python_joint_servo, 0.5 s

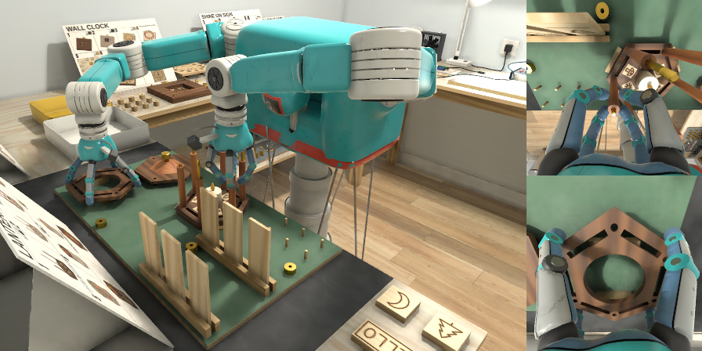R joints 74 44 -67 82 82 -87 96, 533 -204 36, 0 1 -100, 71 -70 0, 126, tips 0 -81 118, 83 0 118, 0 83 117, -83 0 117. L joints 102 46 -87 114 -79 76 43, 380 95 121, 0 0 -100, 72 -70 0, 24, tips 0 19 124, 18 0 123, 0 -18 123, -18 0 123. Torso joints 381. Base. Camera 836 662 524, -61 -63 -48, -73 68 2
right.servo_j([1.292, 0.775, -1.169, 1.435, 1.436, -1.526, 1.673])
right.gripper.move(0.126)
right.move_thumb(0.000, -0.081, 0.118)
right.move_index(0.083, 0.000, 0.118)
right.move_middle(0.000, 0.083, 0.117)
right.move_ring(-0.083, 0.000, 0.117)
left.servo_j([1.775, 0.797, -1.518, 1.998, -1.378, 1.326, 0.750])
left.gripper.move(0.024)
left.move_thumb(0.000, 0.019, 0.124)
left.move_index(0.018, 0.000, 0.123)
left.move_middle(0.000, -0.018, 0.123)
left.move_ring(-0.018, 0.000, 0.123)
torso.move(0.381)
base.move(0.000, 0.000, 0.000)

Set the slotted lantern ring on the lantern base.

right.servo_j([1.293, 0.776, -1.169, 1.435, 1.437, -1.528, 1.672])
right.move_thumb(0.000, -0.069, 0.123)
right.move_index(0.062, 0.000, 0.125)
right.move_middle(0.000, 0.063, 0.125)
right.move_ring(-0.062, 0.000, 0.125)
left.servo_j([1.842, 0.885, -1.477, 1.981, -1.270, 1.392, 0.662])
left.move_index(0.019, 0.000, 0.123)
left.move_middle(0.000, -0.019, 0.123)
left.move_ring(-0.019, 0.000, 0.123)
